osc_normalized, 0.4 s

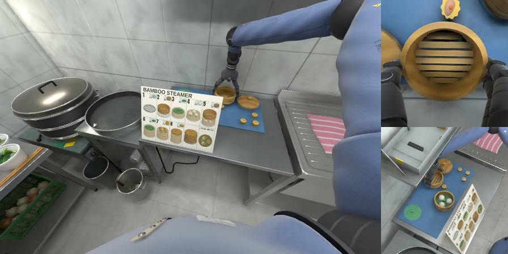R 932 -310 77, -1 0 -100, 34 94 0, 151, tips 0 -90 177, 15 84 179, -15 84 179. Base. Camera 137 -10 619, 66 -3 -75, -5 -100 0

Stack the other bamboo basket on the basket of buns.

[-0.158, 0.227, 0.366, 0.003, -0.003, -0.001, -0.79, 0.000, 0.000, 0.000, 0.000, 0.000, 0.000, 0.000, 0.000, 0.000, 0.000, 0.000, 0.000]
